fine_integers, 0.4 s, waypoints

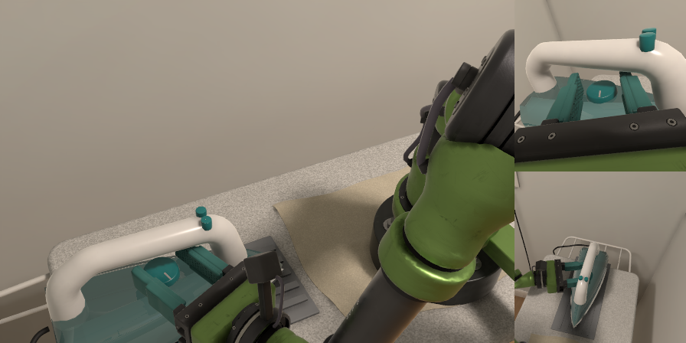R 351 -45 982, 39 -92 -1, -92 -39 0, 49. Camera 433 380 1477, -32 -69 -65, -91 42 0
35133,-4454,98222,15090,-9981,14950,4872

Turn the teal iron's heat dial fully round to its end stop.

35150,-4446,98181,15928,-9080,15901,3968
